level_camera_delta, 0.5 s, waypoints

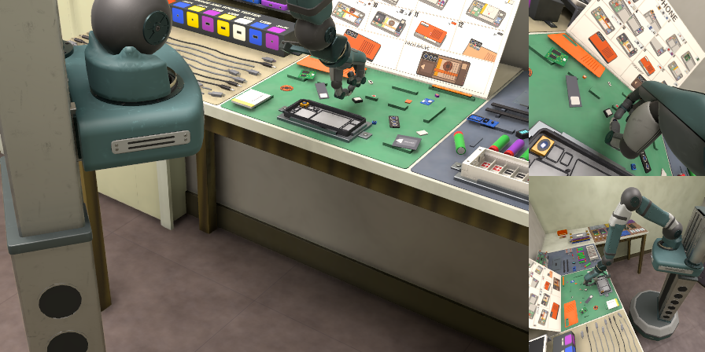R 180 736 1558, 10 99 11, 66 -15 73, 1, tips 17 35 106, 18 57 108, 7 44 64. Base. Camera 767, 0 51 86, 100 0 0

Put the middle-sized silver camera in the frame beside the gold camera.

R423511478510492493499t500504498i500497498m500500501 B500500500
